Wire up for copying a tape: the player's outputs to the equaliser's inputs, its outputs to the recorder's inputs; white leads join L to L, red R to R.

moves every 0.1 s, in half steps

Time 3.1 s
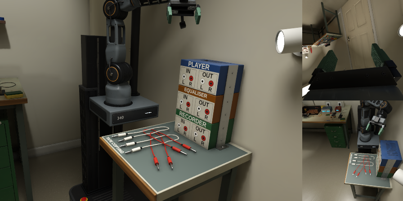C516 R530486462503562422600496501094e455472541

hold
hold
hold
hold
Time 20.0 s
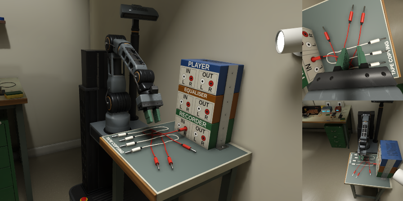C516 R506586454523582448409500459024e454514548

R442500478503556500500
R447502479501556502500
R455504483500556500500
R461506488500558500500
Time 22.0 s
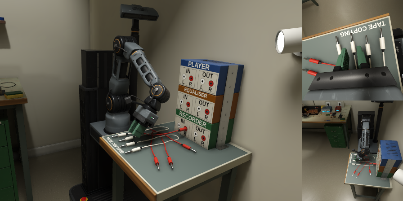C516 R488599452450582472451500587024e469515525

hold
R495510497
R486520493
R482534491
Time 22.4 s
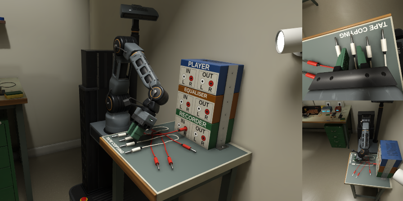C516 R486602451450582472451500587024e470515524

R482540491500498500500
R488534495
R495524497
R499514498
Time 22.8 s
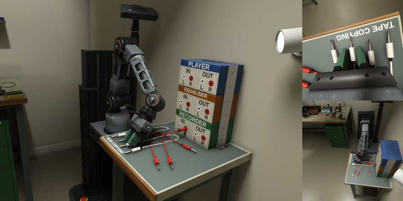C516 R484608450450582471450500587024e471516521

R499508498
hold
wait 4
R501506502
R505504503
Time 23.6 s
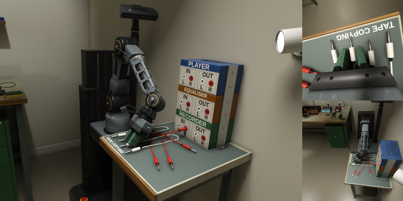C516 R484608450450582471450500587024e471516521

hold
hold
hold
R503504503500502500476
hold
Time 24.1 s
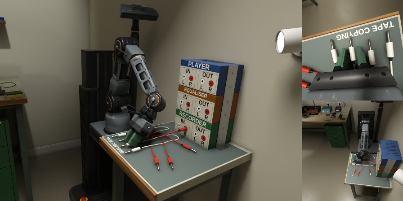C516 R484608450449581471450500587024e472516521

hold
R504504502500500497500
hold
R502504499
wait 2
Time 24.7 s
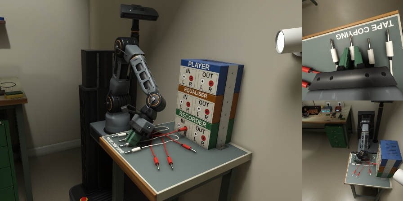C516 R484608451450582471450500587012e472516521

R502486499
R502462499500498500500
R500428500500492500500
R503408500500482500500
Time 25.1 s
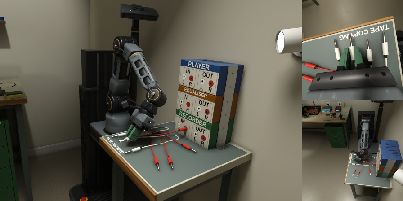C516 R485600450451582470448500585013e469515525

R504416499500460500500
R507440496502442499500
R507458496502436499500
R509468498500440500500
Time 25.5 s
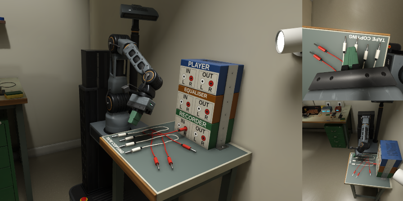C516 R486586450466583455420500560000e460513538

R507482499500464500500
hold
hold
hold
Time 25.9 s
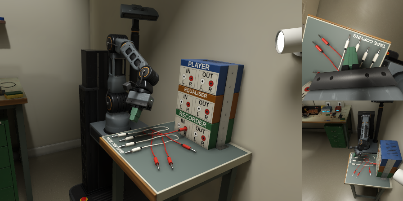C516 R487584450474583450412500547000e458513542

R500508500500508500524
R500520503500520500500
R501538504500538500500
R501550507498550501500
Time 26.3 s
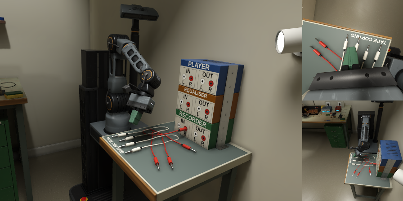C516 R487588450467583455420500560003e460513538

R501552504498552501500
R499546506498548501500
R501534504500534500500
R501520504500520500500
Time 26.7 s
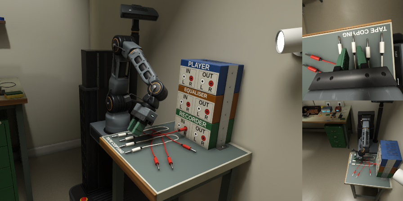C516 R487598451452582468444500583024e468514528

R500508503500510500500
hold
hold
hold
hold
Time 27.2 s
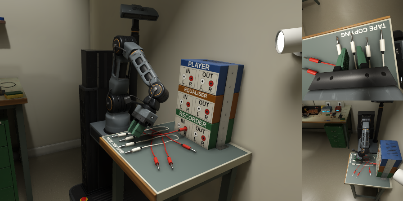C516 R487599452451582470448500585024e469515526

R493516495
R485534492500502500500
R484544490
R489542493
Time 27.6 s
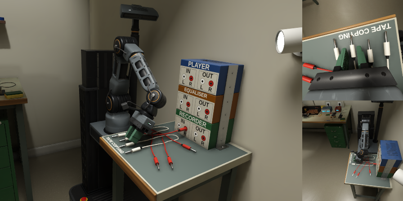C516 R484606450451582471449500586024e470515523

R495528497
R497514497
hold
hold
hold
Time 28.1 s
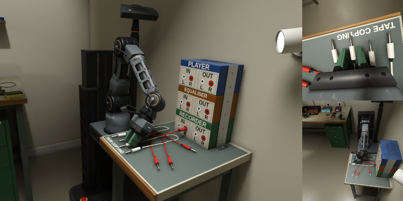C516 R484608450451582471449500586024e471516521

hold
hold
R500504500500500500476
hold
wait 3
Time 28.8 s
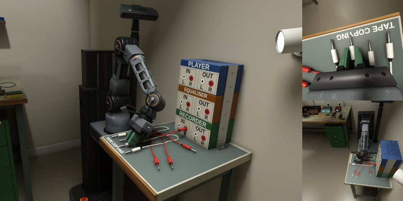C516 R484608450451582471449500586013e471516521

hold
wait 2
R499486498
R499462498
R500428500500492500500
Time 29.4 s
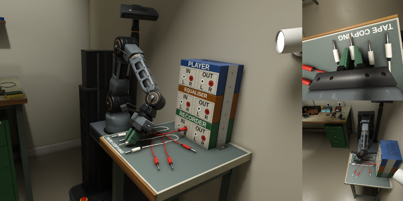C516 R484605450451582471449500586012e470515523

R504406499500480500500
R506418498500462500500
R509440498500444500500
R509456498500434500500
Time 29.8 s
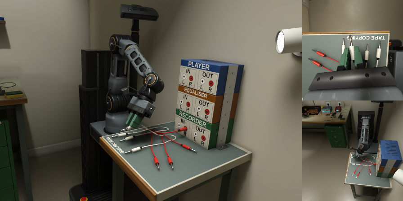C516 R485589449458582461432500573012e462513535

R510464500500434500500
R511470501500436500500
R513474503500438500500
R515476506501440502500
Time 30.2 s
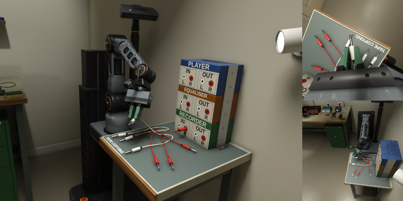C516 R488581450485582445404500527012e455514547

R515480506501444502500
R516484507501446502500
R517486512500446500500
R520490515500448500500
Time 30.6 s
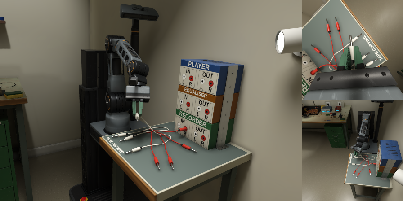C516 R491577451508583444401500487012e453515554

R521492516501450502500
R522496518501448502500
R524500519501446502500
R528506521501446502500
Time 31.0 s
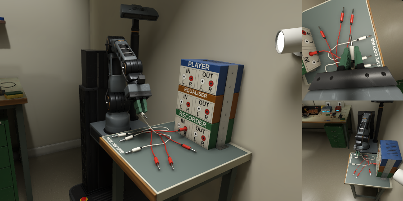C516 R496576455527583452413500451012e453516557

R531510521501444502500
R531514521500442500500
R529518523500442500500
R532522526500440500500
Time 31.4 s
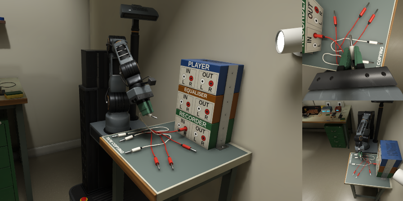C516 R503579460545583467441500420012e455515554

R535528526500436500500
R535532526499434498500
R535534526499434498500
R535536526499434498500
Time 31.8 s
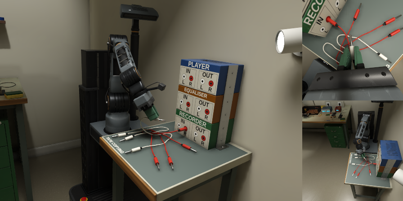C516 R510586466556583491484500401012e458514545

R536540527500432500500
R538542531502430499500
R540542532500434497500
R541536531500442497500
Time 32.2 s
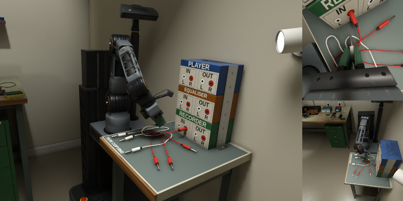C516 R518595472554582520534500406012e463514531

R538528531500454500500
R532520526500470500500
R522510518500486500500
R512504508
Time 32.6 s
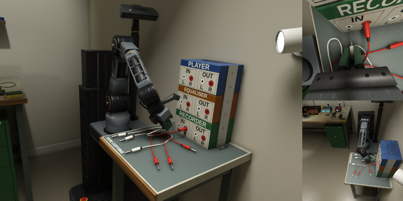C516 R525599477548582532556500417012e467515525

hold
R500500500
hold
hold
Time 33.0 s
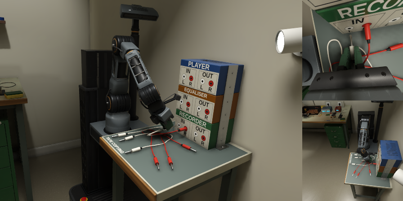C516 R526599478547582532556500417012e467515525

R505500503
R512500508
R515498511502498499500
R515498511
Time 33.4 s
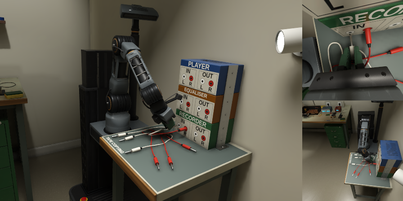C516 R528599479548581533557500418012e467515526

R513500510
R512500508
hold
hold
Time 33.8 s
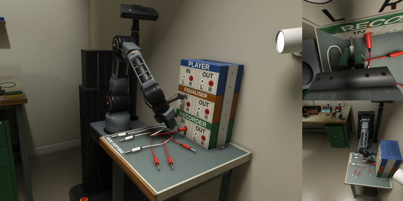C516 R530599481548582533557500418012e468515526

hold
hold
R508500506
R517500512
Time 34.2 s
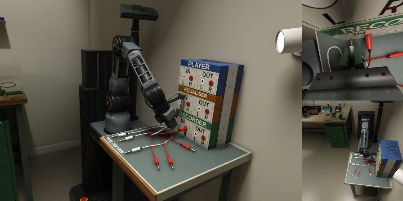C516 R531599481548581533557500418012e468515526

R520500515
R520500515
R520500515
R520500515
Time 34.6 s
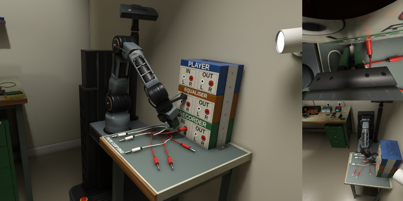C516 R534599483547582532556500417012e468515526

R520500515500500497500
R517500514
hold
R510500509
hold
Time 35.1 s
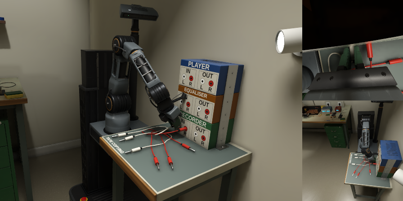C516 R535599484547582532556499417012e468515527

hold
R505500506502500499500
R500500503500500500500
R497500500
R497500500
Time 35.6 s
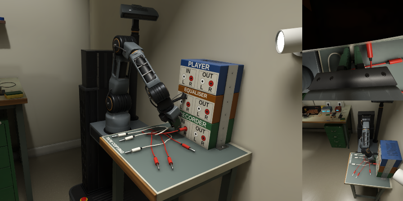C516 R535599484548582531556499417012e468515527

hold
R497500500
hold
R496500498
R500500500500500500500 B500500500
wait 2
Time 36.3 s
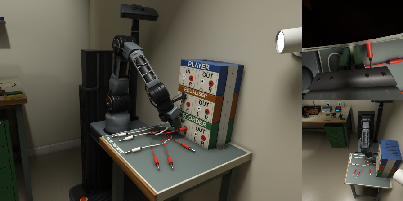C516 R535599484548582532556499417012e468515527

hold
R500500500500500500511
hold
hold
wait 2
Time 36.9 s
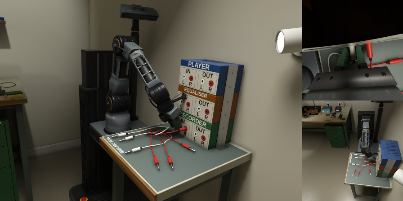C516 R535599484548582532556499417023e468515527

hold
R499498498
R489490493
R479478487
R474468475498514501500
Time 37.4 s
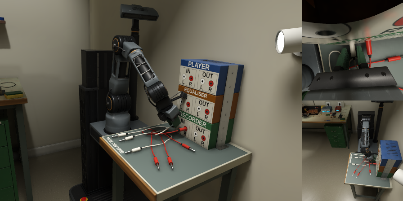C516 R533597483548582532556499417023e467514528

R477466462500532503500
R491476458500548503500
R507492458500560503500
R512502459500564503500
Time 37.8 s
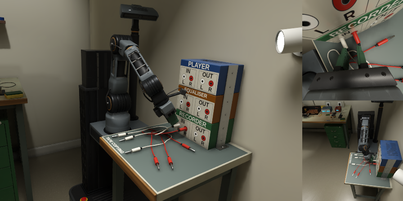C516 R531592474554583514526500403023e464514532

R510504455500564503500
R506504451500564503500
R506506451500562503500
R507506455500560500500
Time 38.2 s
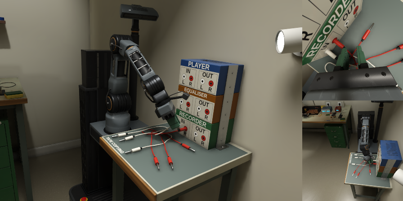C516 R533593464552585489479500402023e464514533

R512506461500558497500
R520504471499552496500
R522504476496546495500
R522508482496536495500
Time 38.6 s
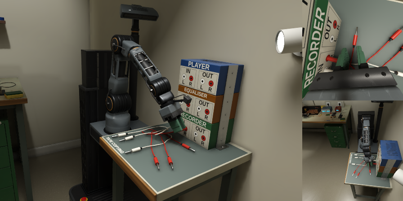C516 R536595457545583468444500417023e466514531

R518512485499528496500
R515518487500518497500
R511518491499510498500
R506512495
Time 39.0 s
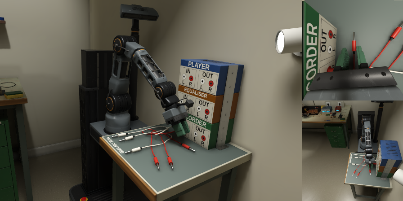C516 R540598454542582461432500427023e469514528

R502506499500502500500
hold
hold
hold
R500498500500500500503
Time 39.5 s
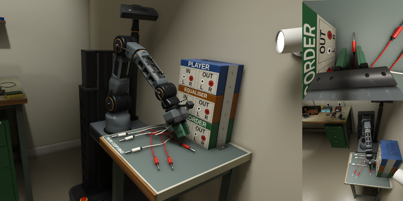C516 R540599454542582461431500427023e470515528

hold
R502504496
R506514492500502500500
R510524487500506500500
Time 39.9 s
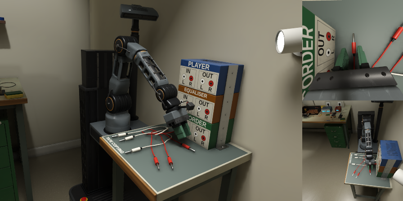C516 R541601453541582460430500428026e471515527

R513536487500506500500
R509538490
R503526495500502500500
R497512497
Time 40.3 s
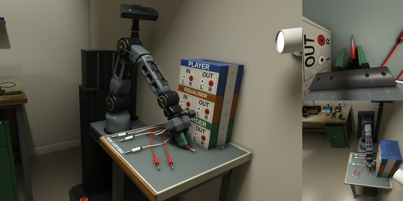C516 R542607451540582459429500430026e475516522

R496504495
R492502494
R491500492
R492502494
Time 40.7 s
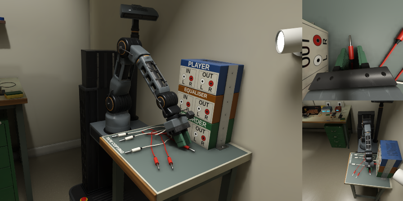C516 R541607450540582459429500430026e475517522

R497506497
R497508500
R498508501
R500506500
